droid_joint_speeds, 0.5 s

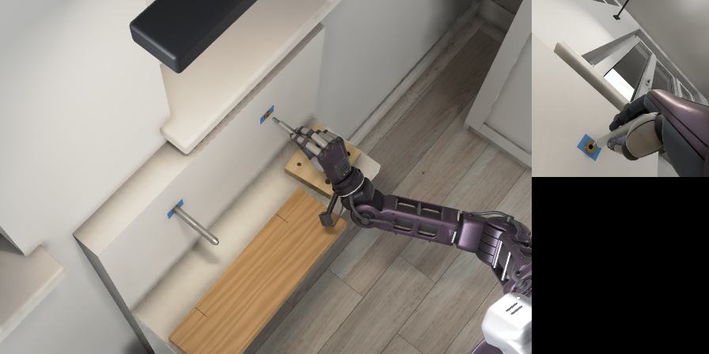R joints 19 35 -33 89 -112 -46 142, 597 -217 240, 100 0 0, 0 0 100, 6, tips 12 30 104, 20 48 105, 5 49 105, -8 36 47, -18 35 43. Torso joints 625. Base. Camera 189 351 1569, 27 -32 -91, -76 -65 0

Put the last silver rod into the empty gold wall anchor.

[0.07, -0.01, -0.05, -0.10, -0.06, -0.05, 0.09, 1.00, 0.000, 0.000, 0.000, 0.000, 0.000, 0.000, 0.000, 0.000, 0.000, 0.000, 0.000, 0.000, 0.000, 0.000, 0.000, 0.000, 0.000, 0.000, 0.000]
